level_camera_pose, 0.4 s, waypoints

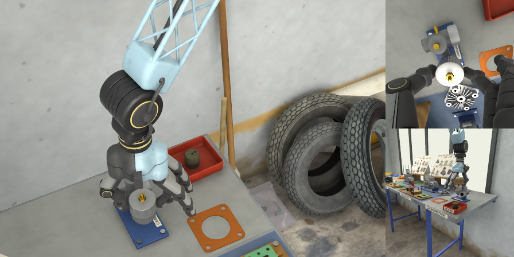R -106 948 713, 0 100 0, 100 0 10, 47, tips 0 -36 175, 30 95 176, 0 34 178, -30 95 176. Camera 1045, 0 72 69, 100 1 0
R473737428500600500600500510047t500500500i500500500m500500500r500500500

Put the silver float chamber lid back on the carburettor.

R473737428500600500586500448049t500499500i500499500m500501501
